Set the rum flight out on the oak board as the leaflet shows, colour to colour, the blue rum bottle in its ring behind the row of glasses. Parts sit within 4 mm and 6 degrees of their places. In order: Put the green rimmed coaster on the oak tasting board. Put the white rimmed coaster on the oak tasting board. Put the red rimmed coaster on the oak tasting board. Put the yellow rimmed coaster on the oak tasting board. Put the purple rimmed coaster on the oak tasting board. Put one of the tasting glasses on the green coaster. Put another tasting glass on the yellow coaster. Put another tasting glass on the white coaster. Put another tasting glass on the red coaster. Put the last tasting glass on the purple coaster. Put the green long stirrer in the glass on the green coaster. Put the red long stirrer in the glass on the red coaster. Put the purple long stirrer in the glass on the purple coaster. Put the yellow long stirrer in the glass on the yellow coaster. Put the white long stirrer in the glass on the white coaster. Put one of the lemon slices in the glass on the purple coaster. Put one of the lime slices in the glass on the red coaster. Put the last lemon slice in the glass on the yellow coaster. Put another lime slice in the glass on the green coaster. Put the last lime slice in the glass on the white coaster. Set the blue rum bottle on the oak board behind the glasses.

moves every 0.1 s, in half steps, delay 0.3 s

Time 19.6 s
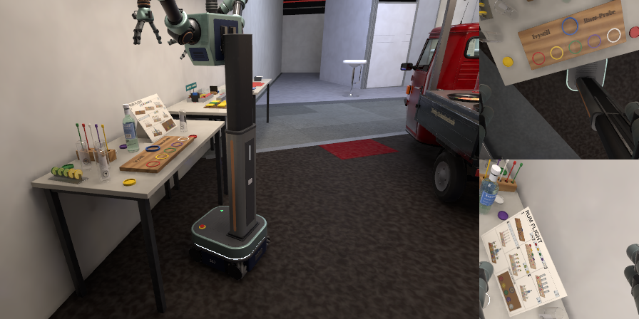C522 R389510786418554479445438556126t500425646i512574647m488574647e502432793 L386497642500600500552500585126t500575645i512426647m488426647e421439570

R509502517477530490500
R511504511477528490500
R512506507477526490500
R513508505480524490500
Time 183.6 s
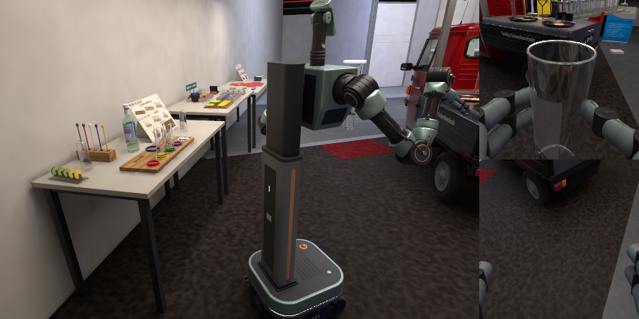C522 R729572571561565546560500420126t500424645i512574647m488574647e665602514 L666602688593526527528500404043t500530645i512470646m488470646e536612666

R498454499e499458502 L498454499e502458501
R497458498e497460500 L497458498e501458498
R497456498e499460502 L497456498e502458501
R497458498e499462502 L498458499e503460500
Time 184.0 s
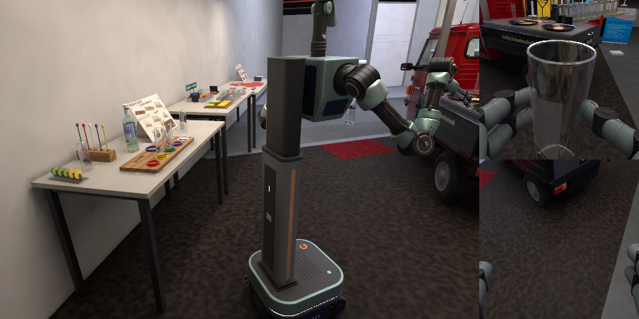C522 R729563571561565546560500420126t500424645i512574647m488574647e665593514 L666593688593526527528500404043t500530645i512470646m488470646e536604666

R498458499e499460502 L498456499e503460500
R498458499e499460502 L498456499e502458501
R498456499e499460502 L497456498e502458501
R497456498e499460502 L496456499e502460501
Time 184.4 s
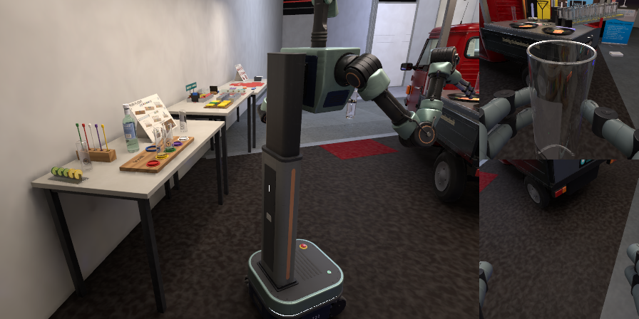C522 R729554571561565546560500420126t500424645i512574647m488574647e665584514 L666585688593526527528500404043t500530645i512470646m488470646e536595666

R497456498e499460502 L498456499e502460501
R497456498e499460502 L498456499e504460501
R498458499e499462502 L498456499e503460500
R498458499e499460502 L497456498t500472490m500525492e502460501
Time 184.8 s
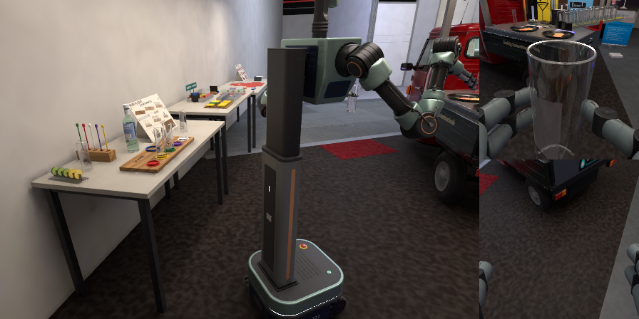C522 R729545571561565546560500420126t500424645i512574647m488574647e665575514 L666575688593526527528501404043t500530645i512470646m488470646e536585666

R497462498e496464499 L497462498e501462498
R497470498e491468498 L497470498e501464493
R497480498e491478498 L498478499e501474493
R498490499e494490501 L498488499e502488497
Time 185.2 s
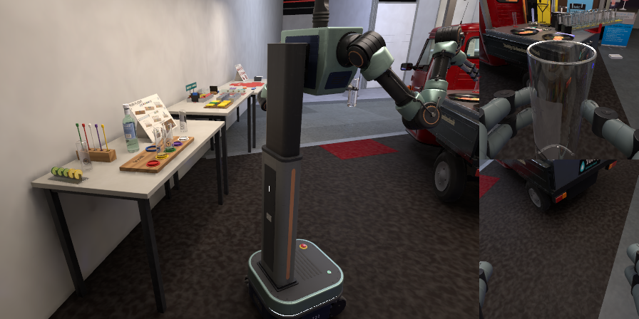C522 R729536571561565546560500420126t500424645i512574647m488574647e664566514 L666567688593526527528501404043t500530645i512470646m488470646e536577666

hold
R498496499
hold
hold
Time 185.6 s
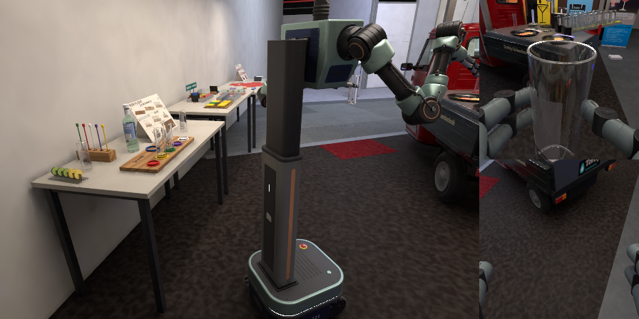C522 R729534571561565546560500420126t500424645i512574647m488574647e663563513 L666565688593526527528500404043t500530645i512470646m488470646e536573664

hold
B499502503
B498505510
B497510520
B495514529
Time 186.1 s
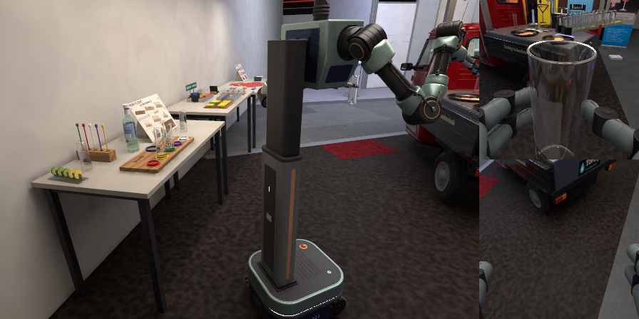C522 R729534571561565546560500420126t500424645i512574647m488574647e663563514 L666565688593526527528501404043t500530645i512470646m488470646e535574664

B493518537
B491522545
B490526552
B489530559
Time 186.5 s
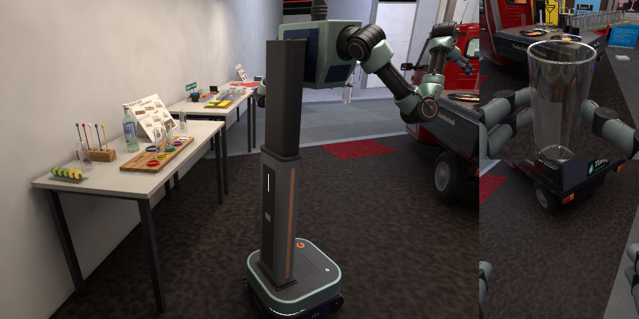C522 R725534585557565550566501425126t500424645i512574647m488574647e664563526 L654565698591526533534501406043t500530645i512470646m488470646e524574665

B488532564
B486534571
B485535574
R495496496501500498500 B484538578
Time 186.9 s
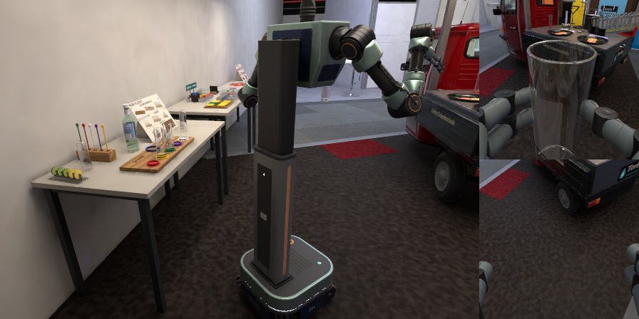C522 R711534619548565559577500436126t500424645i512574647m488574647e660563552 L623564719584526548549501413043t500530645i512470646m488470646e498573665

B484539579
L495496496 B483540582
B483540583
B483539582
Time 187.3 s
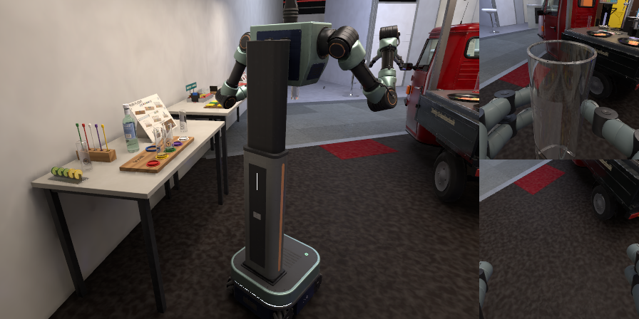C522 R684534662534564569589500455126t500424645i512574647m488574647e649563584 L575565738571526565568501426043t500530645i512470646m488470646e465573657

B484538579
B485537576
B486535573
B486533568
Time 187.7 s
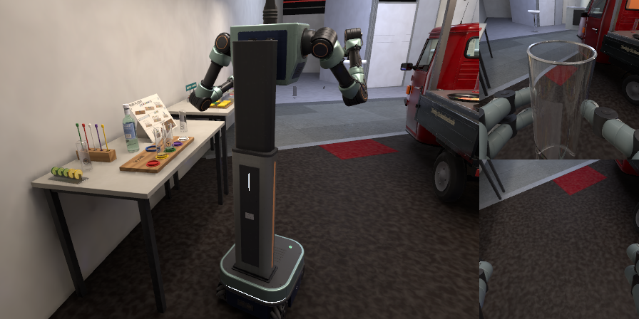C522 R643534700516564575598500479126t500424645i512574647m488574647e629563616 L519565747553526581584500445043t500530645i512470646m488470646e433573641

B487531563
B489528556
B491524551
B492520542
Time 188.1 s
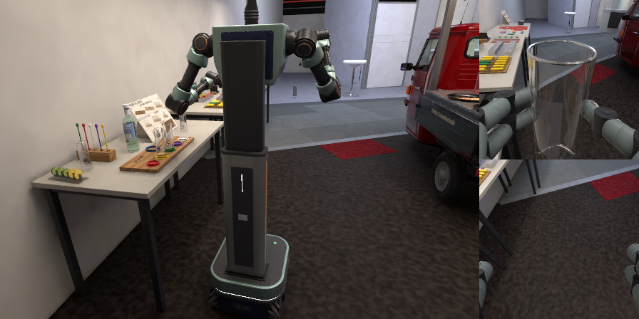C522 R601534723500564577600500500126t500424645i512574647m488574647e607563637 L470565742534526590594500465043t500530645i512470646m488470646e409573621

B494517535
B495513527
B497509518
B499504508
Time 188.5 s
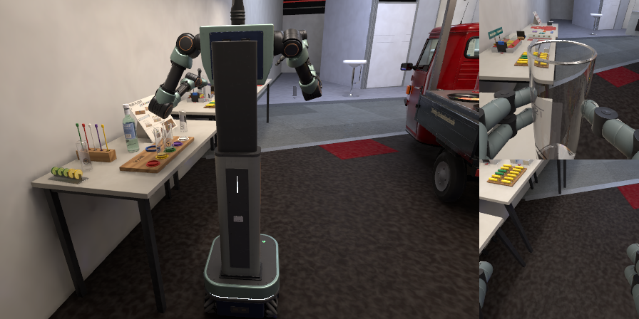C522 R571534733489564576599500515126t500424645i512574647m488574647e590563649 L438565733521526594598500479043t500530645i512470646m488470646e397573607

hold
hold
hold
hold
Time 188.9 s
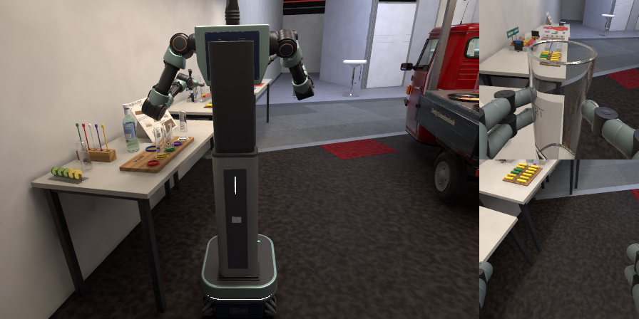C522 R561534735485564575598500519126t500424645i512574647m488574647e586563651 L429565730516525595599500483043t500530645i512470646m488470646e394573603

hold
hold
hold
hold
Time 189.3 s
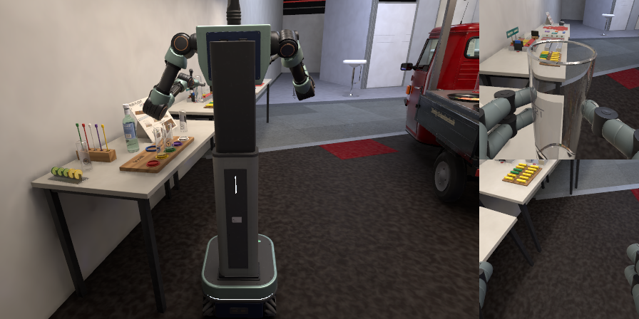C522 R563534736485564575598500519126t500424645i512574647m488574647e586563651 L430565730516526595599501483043t500530645i512470646m488470646e395573603

L500510503500506500500
L501526508500512500500
L497546513500520500500
L496556515500526500500
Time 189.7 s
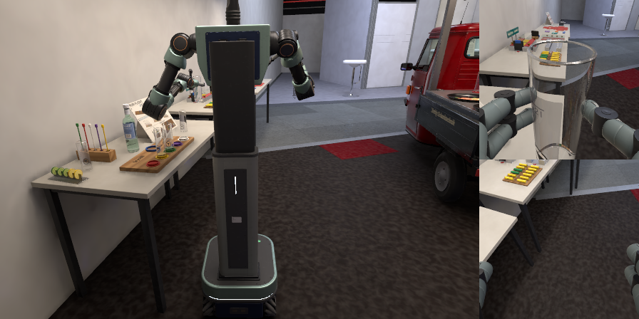C522 R562534736485564575598500519126t500424645i512574647m488574647e586563651 L430565730517525595598500483043t500530645i512470646m488470646e393573603

L491554508500524500500
L489550504500522500500
L489546501500520500500
L487546497500518500500
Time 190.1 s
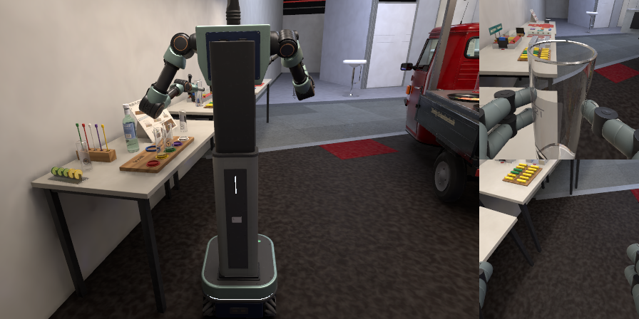C522 R562534736485564575598500519126t500424645i512574647m488574647e586563651 L430576733532526591594500467043t500530645i512470646m488470646e389570604

L480548490500518500500
L474546485500516500500
L471544482500516500500
L463548476500516500500
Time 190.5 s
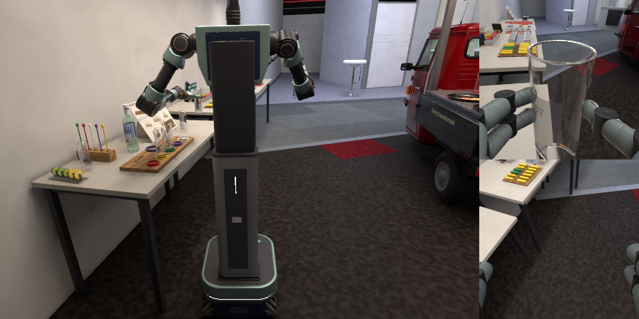C522 R562534736485564575598500519126t500424645i512574647m488574647e586563651 L427587734544526586589500454043t500530645i512470646m488470646e386568605

L453554469500516500500
L444560461500518500500
L438560456500518500500
L438558456502516501500
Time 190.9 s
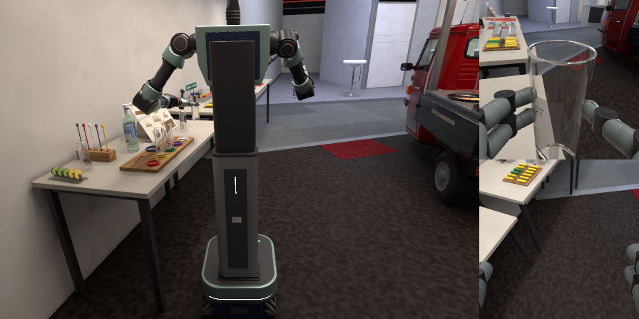C522 R562534736485564575598500519126t500424645i512574647m488574647e586563651 L419598730554526580583500444043t500530645i512470646m488470646e382565605

L444552461503514500500
L455544467501510498500
L472534478500506500500
L487520487499504502500
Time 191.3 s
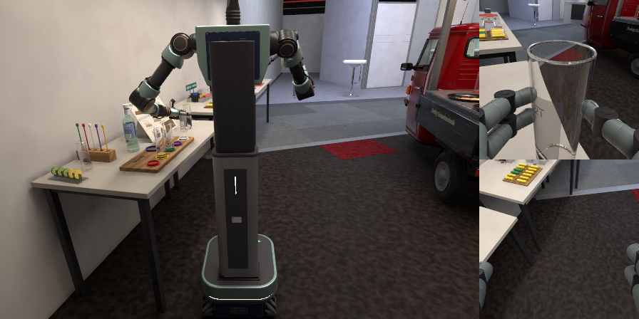C522 R562534736485564575598500519126t500424645i512574647m488574647e586563651 L406612720564526572575500434043t500530645i512470646m488470646e380563607

L496510492
hold
hold
hold
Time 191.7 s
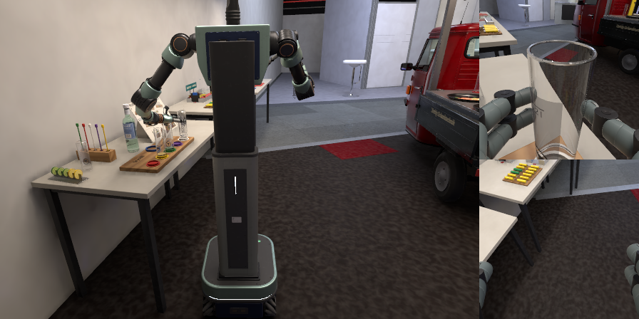C522 R562534736485564575598500519126t500424645i512574647m488574647e586563651 L400619717567526569572500431043t500530645i512470646m488470646e381564609

hold
hold
L502494497
hold
hold
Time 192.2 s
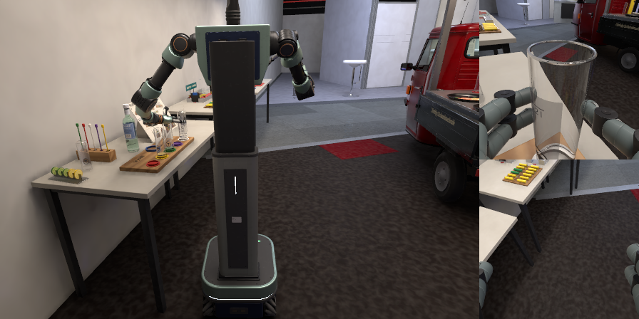C522 R562534736485564575598500519126t500424645i512574647m488574647e586563651 L400619716567526569572500431043t500530645i512470646m488470646e381564609

hold
L498506499
L498516499503500500500
L500516500
L501512498
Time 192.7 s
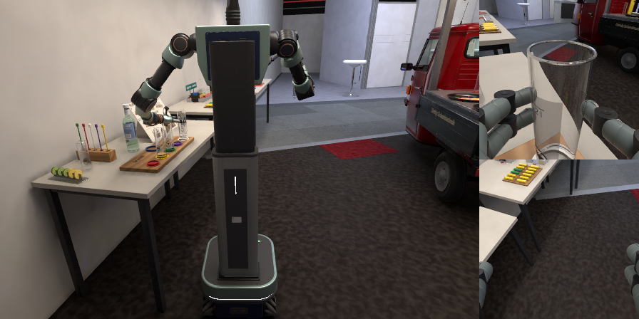C522 R562534736485564575598500519126t500424645i512574647m488574647e586563651 L400619716567526569572500431043t500530645i512470646m488470646e381565610

L501510498
L500508497
hold
hold
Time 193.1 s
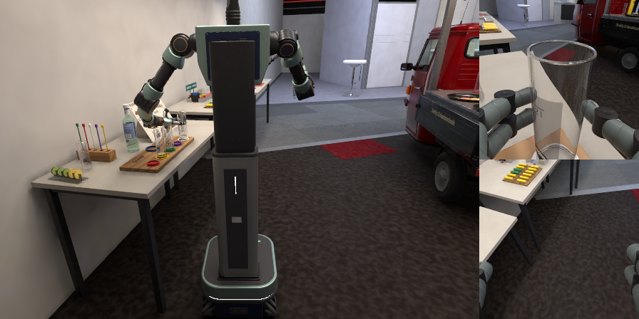C522 R562534736485564575598500519126t500424645i512574647m488574647e586563651 L400623717567525570572500431043t500530645i512470646m488470646e384567612

L502498497
hold
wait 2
Lt500485496i500513497m500513497
Lt500501500i500501500m500501500
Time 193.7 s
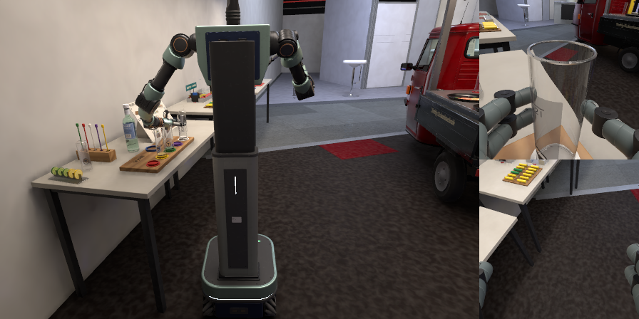C522 R562534736485564575598500519126t500424645i512574647m488574647e586563651 L400624717567525570572500431046t500532645i512469646m488469646e384567612

Lt500501500i500499500m500499500
Lt500502500i500497500m500497500
Lt500502500i500496500m500496500
Lt500505500i500494500m500494500
Lt500506500
Li500497500m500497500
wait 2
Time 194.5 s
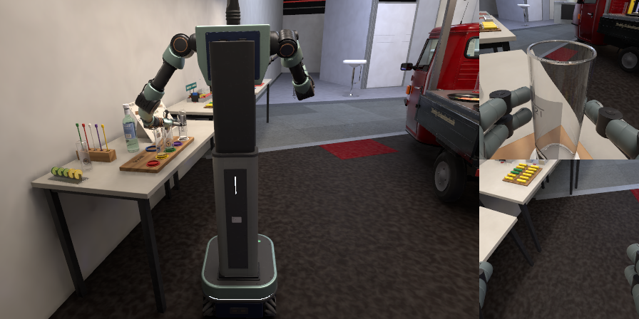C522 R562534736485564575598500519126t500424645i512574647m488574647e586563651 L400624716567525570572500431056t500536645i512464646m488464646e384567612

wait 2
L493496489
L485492480
L478488473
L475486470
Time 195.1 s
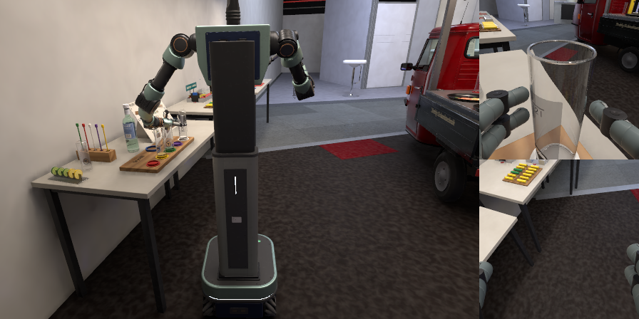C522 R562534736485564575598500519126t500424645i512574647m488574647e586563651 L400624716567525570572500431059t500539645i512463646m488463646e384567612

L470486467
L466484463t500503500i500496500m500496500
L461482462
L457480467499498502500
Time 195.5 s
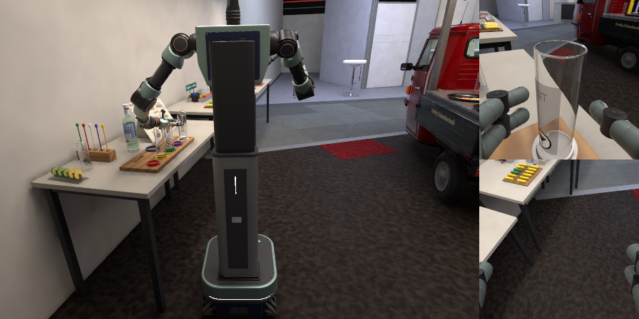C522 R562534736485564575598500519126t500424645i512574647m488574647e586563651 L394622710567525570572500431059t500539645i512463646m488463646e379563607

L455476485496494505500
L453472509490488510500
L454468540485482513500t500501501
L461466566480480515500
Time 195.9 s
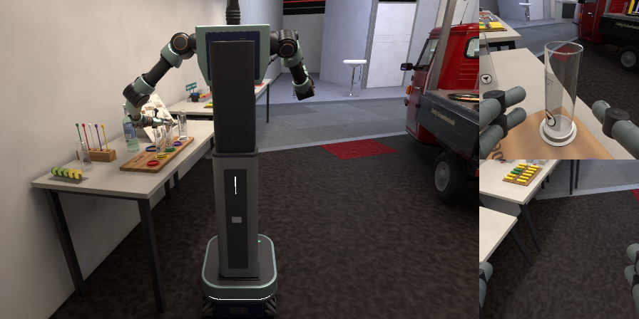C522 R562534736485564575598500519126t500424645i512574647m488574647e586563651 L384618704565528571573501432065t500541645i512459646m488459646e372555603

L477466581479478514500
L490466584479478514500
L509468576483480512500
L528468568485482509500
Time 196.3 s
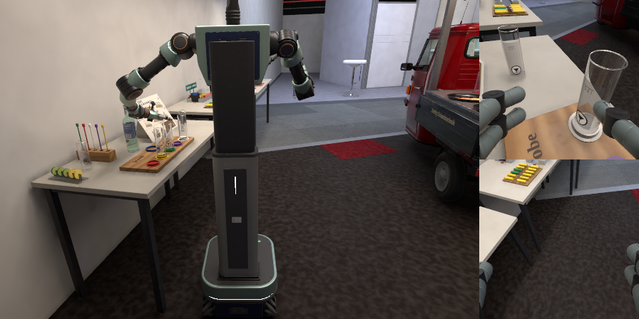C522 R562534736485564575598500519126t500424645i512574647m488574647e586563651 L376612717551544574582500443066t500542646i512459646m488459646e366547607

L543468559488482506500
L558466546491484505500
L573468534492484504500
L582466521492482504500
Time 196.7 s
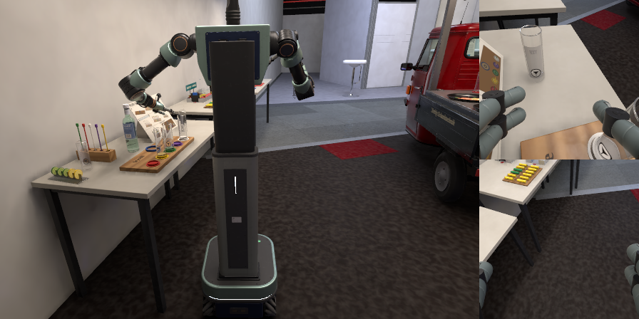C522 R562534736485564575598500519126t500424645i512574647m488574647e586563651 L380606733538555574589500455066t500542646i512459646m488459646e368550614

L589464509493482502500
L596460497496480502500
L597460490496478502500
L594460487496478502500
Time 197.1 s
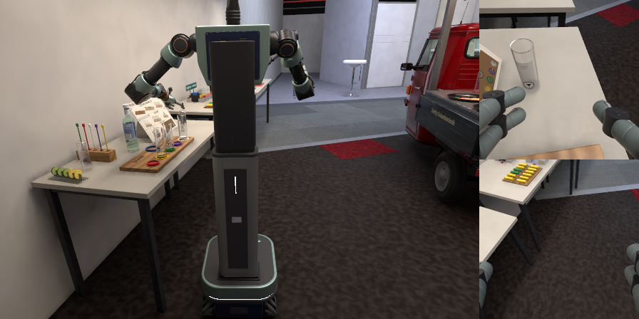C522 R562534736485564575598500519126t500424645i512574647m488574647e586563651 L398599738528560575594500466066t500542646i512459646m488459646e374558615

L579464486496482502500
L561472487496486502500
L541482489497490500500
L523488493498494499500
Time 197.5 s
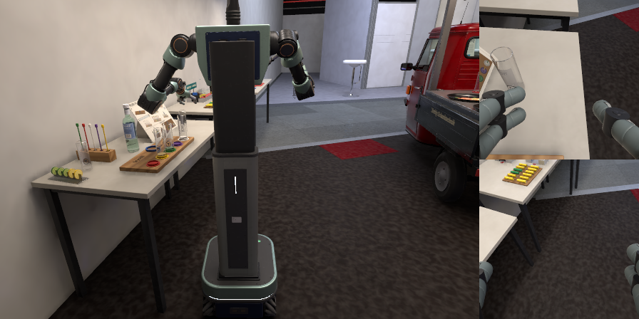C522 R562534736485564575598500519126t500424645i512574647m488574647e586563651 L417591736515563576598500480066t500542646i512459646m488459646e391572616

L509494495
hold
hold
hold
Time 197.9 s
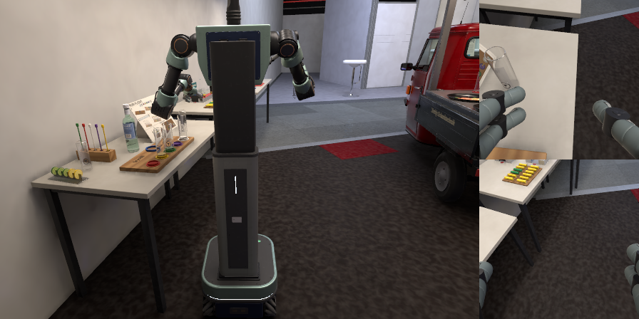C522 R563534736485564575598500519126t500424645i512574647m488574647e586563651 L423588735511564576599500486066t500542646i512459646m488459646e400577617

hold
hold
L500500497
hold
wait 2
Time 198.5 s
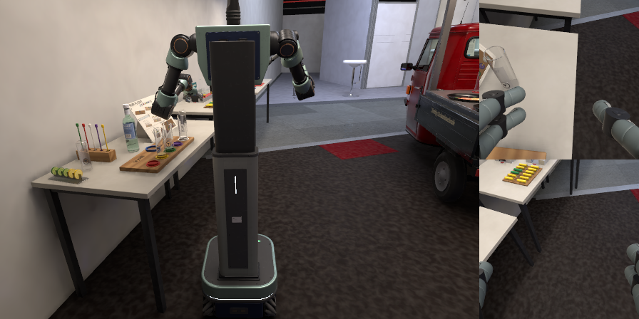C522 R563534736485564575598500519126t500424645i512574647m488574647e586563651 L423588735511564576599500485066t500542646i512459646m488459646e400577617

B500500502
B500501508
B501501516
B501502525
L498500499 B501503534
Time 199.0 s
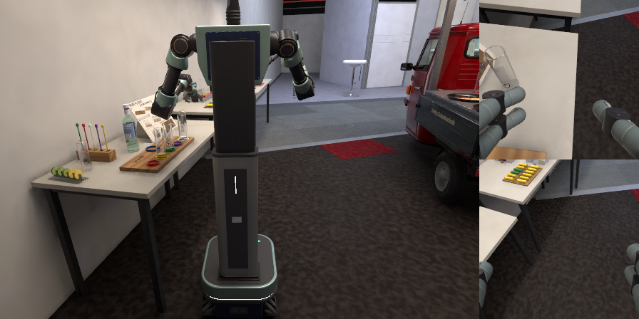C522 R562534736485564575598500520126t500424645i512574647m488574647e586563652 L423588734511564576599500486066t500542646i512459646m488459646e400577616

B501503542
B501503549
B501504557
B502505562
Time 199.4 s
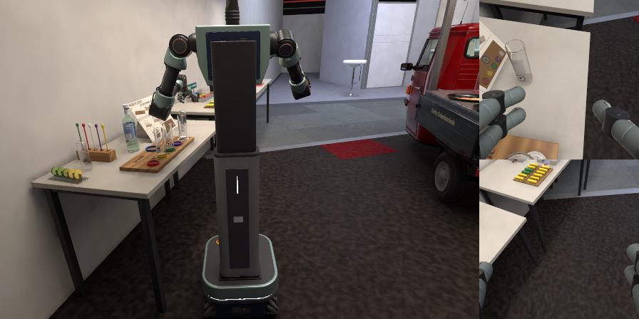C522 R549534742478564574596500528126t500424645i512574647m488574647e578563661 L410588729505564577600500494066t500542646i512459646m488459646e397577607

B502506569
B502506571
B502506576
B502506581
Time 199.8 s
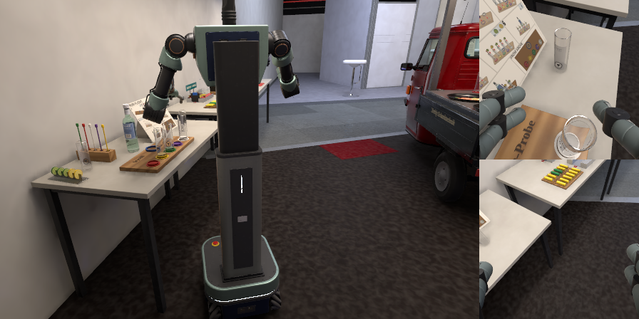C522 R520534750466564569590500545126t500424645i512574647m488574647e562563677 L386588712491564576599500512066t500542646i512459646m488459646e394577590

B502506580
B502506582
B502506581
B502506580
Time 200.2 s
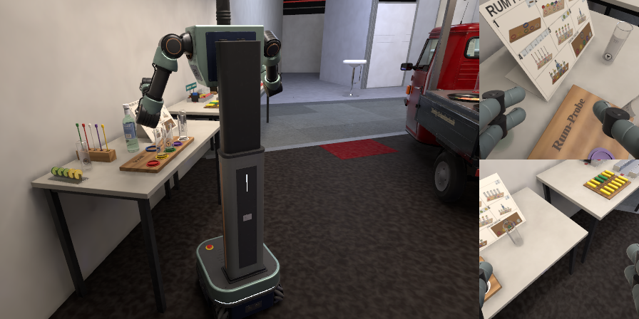C522 R479534753451564559577500564126t500424645i512574647m488574647e537563692 L358588685473564572594500535066t500542646i512459646m488459646e395577567

B502506578
B502506576
B502506573
B502505567
